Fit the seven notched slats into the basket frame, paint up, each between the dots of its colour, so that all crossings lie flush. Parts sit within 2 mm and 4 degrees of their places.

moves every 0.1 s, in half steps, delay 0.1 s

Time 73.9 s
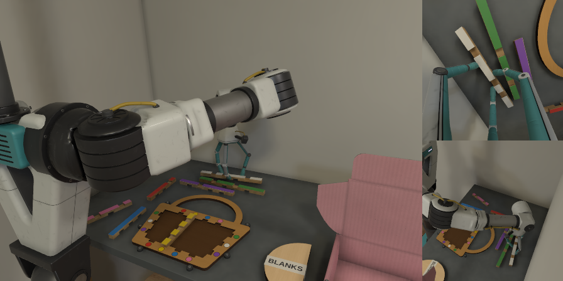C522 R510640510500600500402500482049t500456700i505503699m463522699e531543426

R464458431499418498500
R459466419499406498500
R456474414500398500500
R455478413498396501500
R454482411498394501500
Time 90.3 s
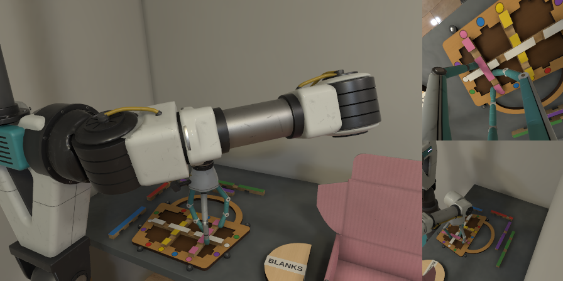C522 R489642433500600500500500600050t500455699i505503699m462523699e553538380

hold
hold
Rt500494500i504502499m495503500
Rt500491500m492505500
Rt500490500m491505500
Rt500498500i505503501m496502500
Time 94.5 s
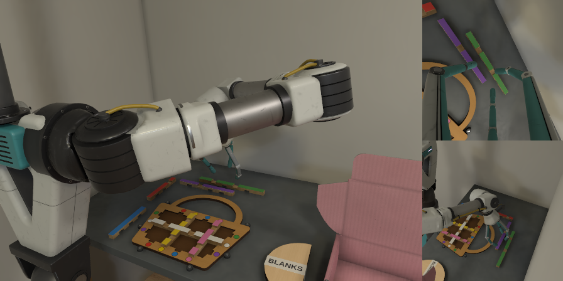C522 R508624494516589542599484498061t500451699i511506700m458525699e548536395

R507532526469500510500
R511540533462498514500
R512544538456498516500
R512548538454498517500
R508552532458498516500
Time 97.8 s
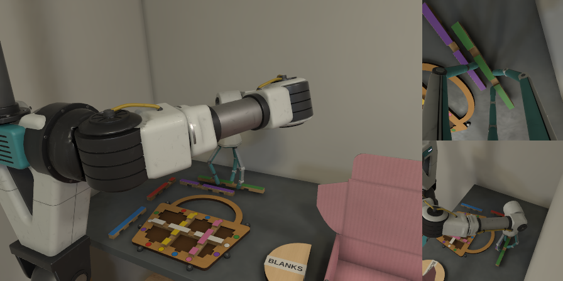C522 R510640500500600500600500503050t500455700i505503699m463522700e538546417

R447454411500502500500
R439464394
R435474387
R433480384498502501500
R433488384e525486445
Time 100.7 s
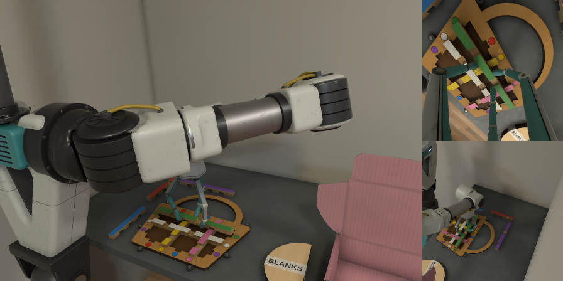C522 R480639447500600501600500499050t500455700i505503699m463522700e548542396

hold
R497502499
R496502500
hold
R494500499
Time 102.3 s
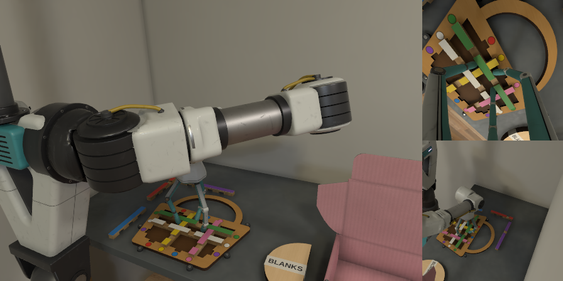C522 R480642447500600501600500500058t500450700i507504698m459525700e548543396

Rt500503500i503502501m501499500
Rt500505500m503498500
hold
Ri500500501
Rt500501500
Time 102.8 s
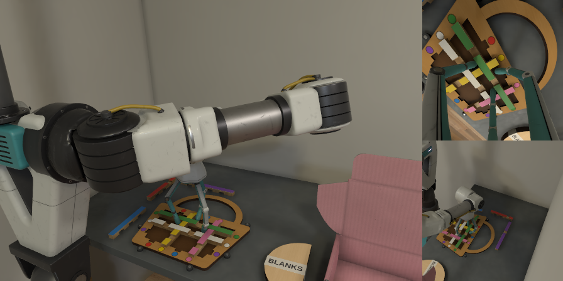C522 R480642447500600501600500500062t500450700i512506700m458525700e548543396

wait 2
R496492498
R493484497
R491462501504494500500
R486442508512486500500
R475428527522464498500
R461424548528442496500e495460503
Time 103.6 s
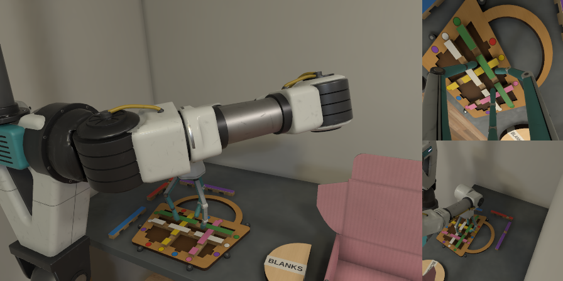C522 R479638447500600504600500502062t500451700i512506700m458525700e549541395

R449432569534422491500e485462526
R440444582533408484500e478464544
R434458591532402480500e469472559
R433468596529400475500e466474566
R430476600527402471500e458474573
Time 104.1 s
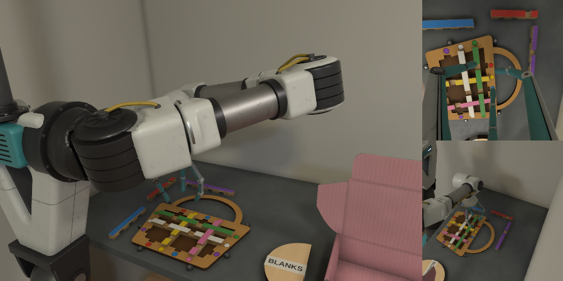C522 R470625462499597525585488551062t500451700i512506700m458525700e545533402

R428482601525402468500
R430490603523406465500
R432496599519414467500
R442502588516428469500
R450508576511444476500
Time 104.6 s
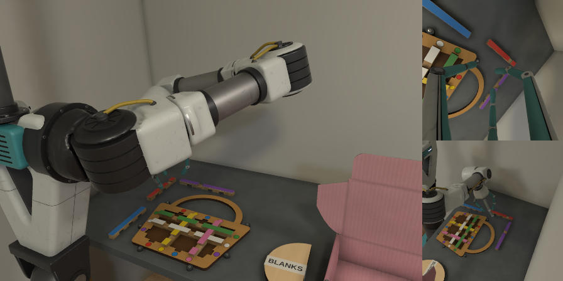C522 R456621484498592539529463588062t500451700i512506700m458525700e534528419

R464512555508462483500
R475514539505476490500
R488510522
hold
hold
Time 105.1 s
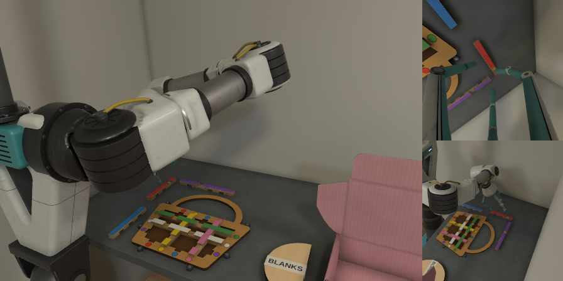C522 R449624496497590544498456590062t500451700i512506700m458525700e527529428

hold
R496508509490500499500
R497520521480498498500
R496534535467500497500
R497540544458500498500
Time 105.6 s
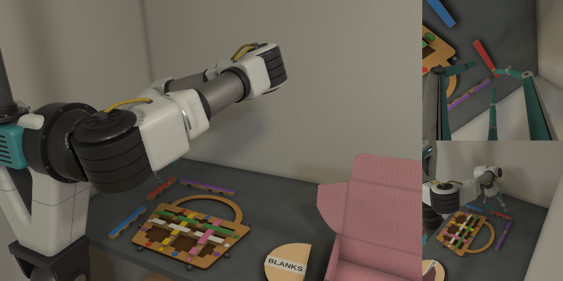C522 R449626498497592538497462592062t500451700i512506700m458525700e525530430

R496546550453500496500
R496550550451500497500
R493554542458500498500
R494554532468500498500
R495546519480500498500
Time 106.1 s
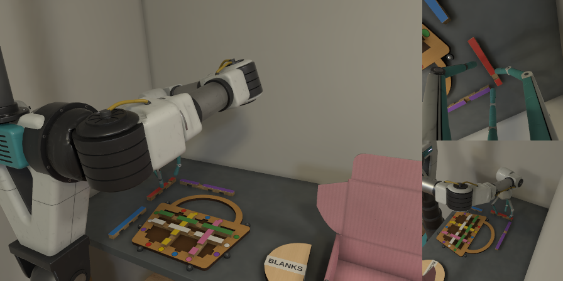C522 R449637506499600507497493600062t500451700i512506700m458525700e513539442

R498536508
R499520503
hold
R499500498500500500500
R497500499
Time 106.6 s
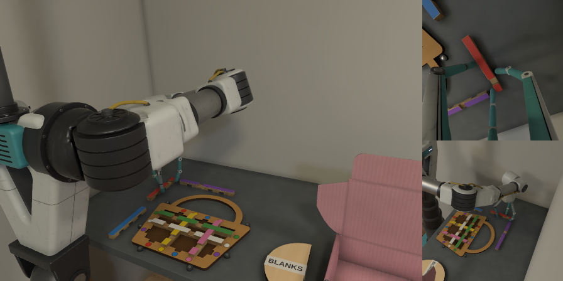C522 R449643507500600500497500600062t500451700i512506700m458525700e508545445

hold
R497498499
hold
R498498497
R500498496
hold
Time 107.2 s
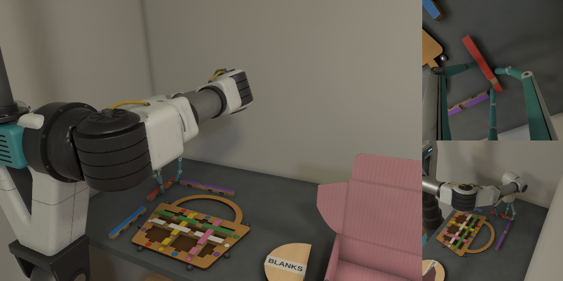C522 R449643507500600500497500600062t500451700i512506700m458525700e508546445

R498498497
R498498497
hold
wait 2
Rt500505500i493497499m504497500
hold
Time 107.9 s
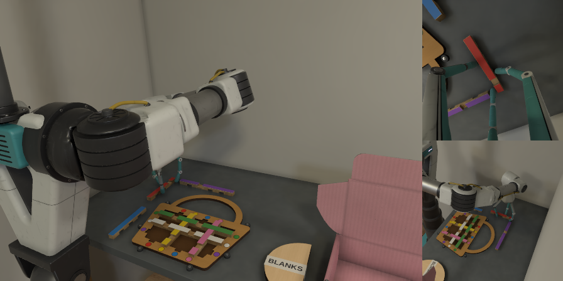C522 R449643506500600500497500600062t500451700i512506700m458525700e509545445

Ri493496498
hold
Ri495496498
Ri493495497m502499499
Ri492495497
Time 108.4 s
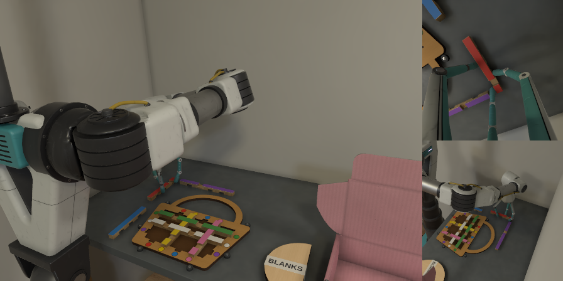C522 R449643506500600500497500600051t500455700i505503699m460522700e509545445

Rm502501499
Rt500502500i492496497m503502499
R497498499m505503499
Rt500503500m506503500
hold
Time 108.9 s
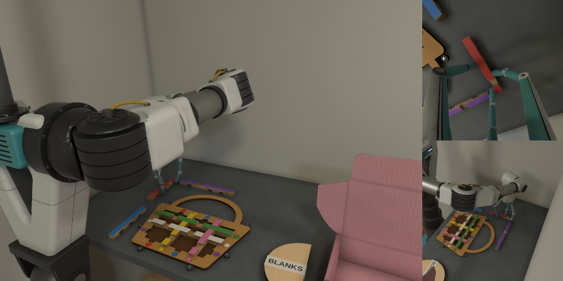C522 R449643506500600500497500600050t500455700i504502698m460522699e509545445

hold
R499482494500508500500
R500468488500516500500e505474497
R500454474502536499500e516462488
R502454458500554500500
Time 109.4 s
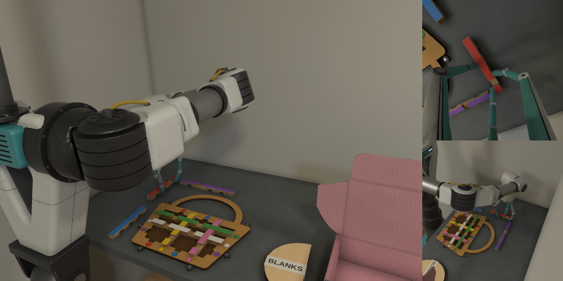C522 R449641506500600500500500600050t500456700i504503699m461523699e509544445

R505458440500576500500
R510466428500592500500
R510472421499602498500
R509476419498608501500
R508480418498610501500
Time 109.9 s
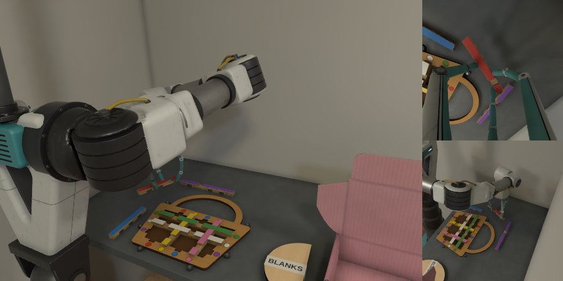C522 R451633494500600501550499587050t500456700i504503699m461523699e516536439

R509484416498610501500e533464463
R509488416500610500500
R509490416499610498500
R508492418498612501500
R509494416498612501500
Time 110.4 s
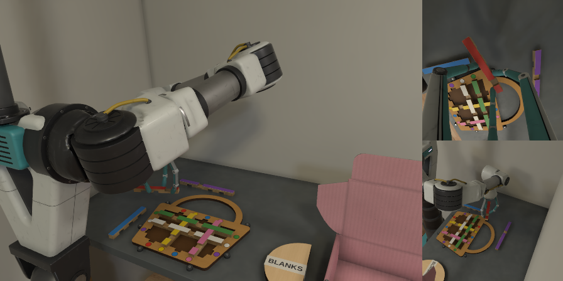C522 R453631477500600501596500526050t500456700i504503699m461523699e523529431

R509496416498610501500
R509496416500610500500e526476463
R508498418499610498500e524478466
R508500418499610498500e524480466
R508504418498610501500e524486464
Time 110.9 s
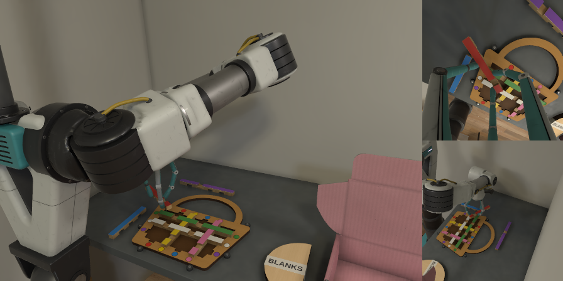C522 R455630460500600501587500450050t500456700i504503699m461523699e529524424

R510506418498610501500e523484462
R508508422500604500500e522492467
R508510429499596498500e519498474
R504516441499580498500e519504481
R504524453497562499500e511508488
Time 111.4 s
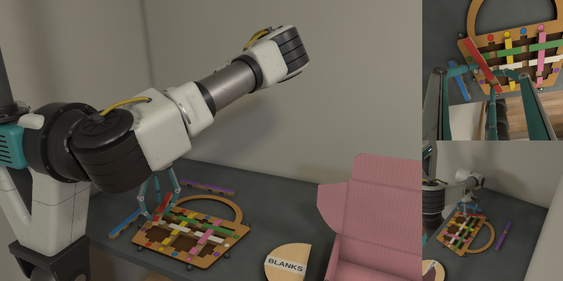C522 R458631444500600501529501404050t500456700i504503699m461523699e533521418

R501526471498538501500e506514494
R499526484500520500500e504516500
R497520495
R496514498
R497508499
